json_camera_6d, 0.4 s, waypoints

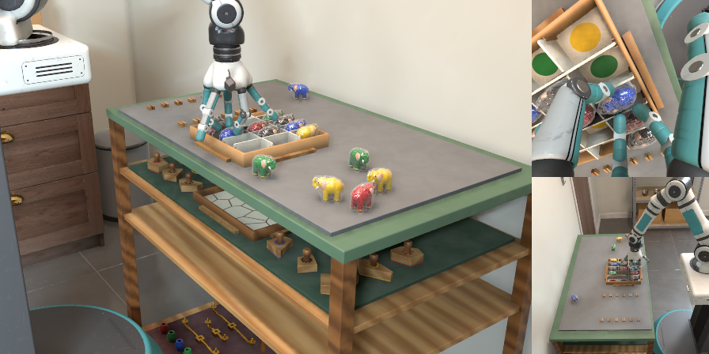R -81 -114 1479, 1 92 38, -66 -28 69, 35, tips 0 -26 147, 104 -33 137, 14 20 146, -16 20 147, -104 -34 136. Base. Camera 522, 0 -92 -38
{"arm": {"position": [-0.081, -0.114, 1.479], "rotation": [-0.747, 0.258, -0.613, -0.665, -0.281, 0.693], "gripper": 0.035, "thumb": [0.000, -0.026, 0.147], "index": [0.104, -0.033, 0.137], "middle": [0.014, 0.020, 0.146], "ring": [-0.016, 0.020, 0.147], "little": [-0.104, -0.034, 0.136]}, "base": [0.000, 0.000, 0.000]}

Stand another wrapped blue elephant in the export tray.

{"arm": {"position": [-0.082, -0.126, 1.475], "rotation": [-0.747, 0.258, -0.612, -0.665, -0.280, 0.693], "gripper": 0.035, "thumb": [0.000, -0.026, 0.147], "index": [0.111, -0.036, 0.130], "middle": [0.015, 0.020, 0.146], "ring": [-0.015, 0.020, 0.147], "little": [-0.111, -0.036, 0.131]}, "base": [0.000, 0.000, 0.000]}
